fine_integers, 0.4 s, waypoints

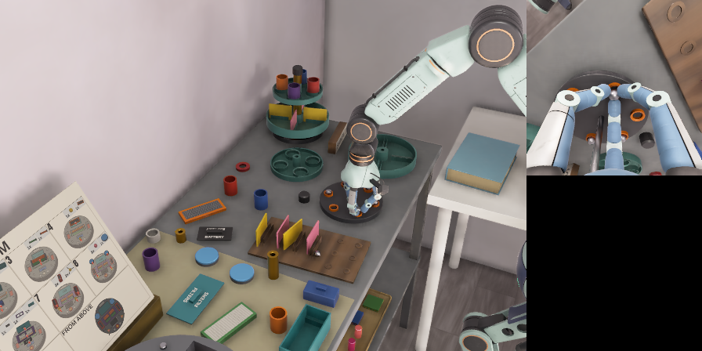R 460 19 38, 0 0 -100, 94 33 0, 12, tips 0 -14 147, 12 6 146, -12 7 146. Base. Camera 232 1248 1025, 30 -76 -58, -94 -35 -3
45968,1854,3750,18115,25661,-52,1187,0,-1425,14687,1177,648,14641,-1212,724,14643,0,0,0

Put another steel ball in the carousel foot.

46053,1964,4801,18003,25740,-52,2937,0,-2567,14611,2165,1203,14593,-2196,1271,14588,0,0,0
